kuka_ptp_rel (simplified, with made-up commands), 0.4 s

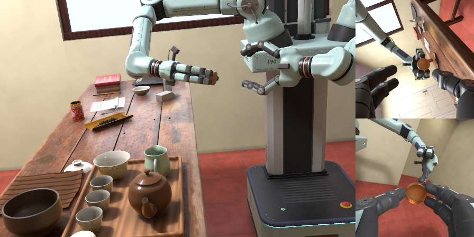R joints -70 -67 -113 105 -22 80 -70, 386 -426 185, 42 90 -13, 88 -36 31, 37, tips 0 -30 177, 15 30 178, -15 31 178. L joints -1 88 42 69 -2 76 -154, 456 -303 221, -63 -77 -9, 28 -12 -95, 72, tips 0 48 177, 15 -46 178, -15 -46 178. Torso joints 533. Camera 1663 -469 507, -94 -5 -34, -2 100 -9

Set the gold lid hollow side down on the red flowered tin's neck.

R: PTP_REL {A1 8.26, A2 -4.11, A3 -0.35, A4 10.68, A5 13.18, A6 -11.16, A7 6.63}
R: GRIP(22.5)
L: PTP_REL {A1 -2.36, A2 1.71, A3 0.96, A4 1.53, A5 2.30, A6 -5.55, A7 1.43}
L: GRIP(72.0)
